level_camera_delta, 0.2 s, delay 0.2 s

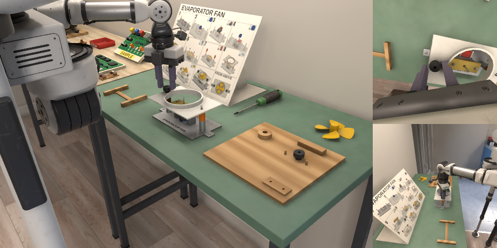R -83 391 969, 0 100 0, 89 0 -45, 33. Base. Camera 483, -3 48 88, 100 6 0

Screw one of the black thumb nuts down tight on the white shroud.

R500500500500407500482
